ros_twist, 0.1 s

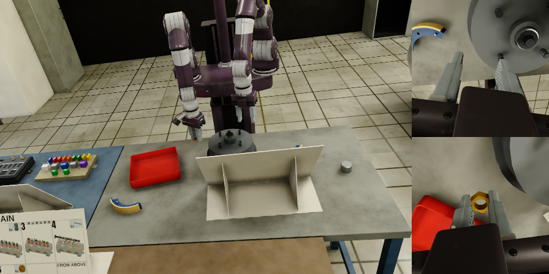R 343 -148 978, 0 1 -100, 53 85 0, 23. L 367 82 1070, 0 1 -100, -31 -95 -1, 46. Base. Camera 1538 94 1773, -82 -14 -55, -7 99 -15

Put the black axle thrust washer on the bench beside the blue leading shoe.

right_twist: {linear: {x: -0.029, y: -0.144, z: -0.180}, angular: {x: 0.00, y: 0.02, z: -0.82}}
right_gripper: {position: 0.000}
left_twist: {linear: {x: -0.002, y: -0.197, z: -0.036}, angular: {x: 0.03, y: 0.08, z: -1.04}}
left_gripper: {position: 0.046}
cmd_vel: {linear: {x: 0.000, y: 0.000}, angular: {z: 0.00}}
